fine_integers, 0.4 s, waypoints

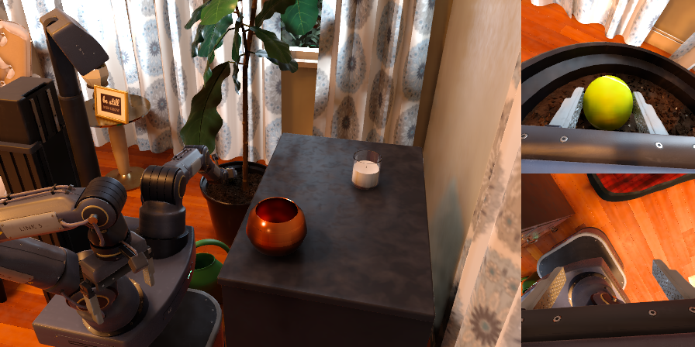R 219 -310 812, 0 0 -100, -42 -91 0, 110. L 11 938 282, -5 86 -51, 95 20 25, 59. Camera 633 -862 1494, -21 82 -54, 97 24 -1
21868,-30987,81173,30651,-6809,-1,11000,1051,93774,28219,-13184,-18803,-10317,5945

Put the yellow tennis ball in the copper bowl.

21871,-30974,81175,30661,-6813,-7,11000,969,93141,29105,-13074,-18843,-10425,5403
